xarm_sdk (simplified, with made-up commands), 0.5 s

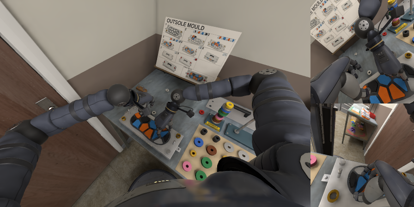R 345 -129 54, -20 -5 -98, -33 94 2, 35, tips 15 11 124, 15 79 126, 6 44 65, -10 41 58, -22 41 52. L 437 -55 174, 1 0 -100, -61 79 -1, 33, tips 14 -13 124, 15 -80 126, 6 -43 74, -10 -40 66, -21 -39 59. Base. Head -14 52. Camera 123 -18 630, 60 -15 -79, -25 -97 0
right.set_servo_cartesian([345.4, -128.7, 54.0, 179.0, -12.2, -160.3])
right.set_gripper_position(313)
right.move_thumb(14.7, 11.4, 124.3)
right.move_index(15.0, 79.5, 125.7)
right.move_middle(6.1, 44.0, 64.6)
right.move_ring(-9.6, 41.5, 57.8)
right.move_little(-21.6, 41.1, 52.2)
left.set_servo_cartesian([437.1, -54.6, 174.0, -179.6, 0.1, -142.2])
left.set_gripper_position(296)
left.move_thumb(14.5, -13.2, 124.4)
left.move_index(15.2, -79.9, 125.6)
left.move_middle(6.4, -43.4, 74.3)
left.move_ring(-9.7, -40.2, 66.1)
left.move_little(-21.1, -38.9, 59.3)
base.move(0.0, 0.0, 0.0)
head.move(-14.2, 52.1)

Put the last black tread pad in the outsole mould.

right.set_servo_cartesian([398.4, -168.9, 72.7, 179.0, -12.1, -180.5])
right.set_gripper_position(362)
right.move_thumb(14.7, 8.4, 124.3)
right.move_index(15.1, 84.4, 125.8)
right.move_middle(6.1, 43.6, 72.8)
right.move_ring(-9.6, 40.1, 65.4)
right.move_little(-20.8, 39.0, 56.5)
left.set_servo_cartesian([436.9, -54.7, 174.1, -179.6, 0.1, -142.2])
left.move_thumb(14.6, -12.9, 124.4)
left.move_index(15.2, -79.6, 125.6)
left.move_middle(6.4, -43.4, 74.4)
left.move_ring(-9.8, -40.3, 65.9)
left.move_little(-20.9, -38.9, 59.3)
head.move(-14.1, 52.0)
